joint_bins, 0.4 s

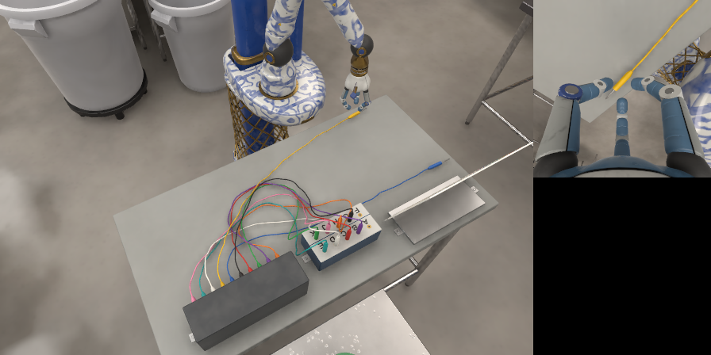R joints -25 7 17 138 -11 31 -143, 306 195 952, 10 1 -99, -97 -24 -10, 30, tips 0 -23 146, 20 12 147, -20 12 146. Torso joints 554. Base. Camera 1080 -560 2007, -51 24 -83, 47 88 -4

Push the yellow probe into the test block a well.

124 136 126 133 119 117 143 54 128 128 128 128 128 128 128 128 128 128 128 128 128
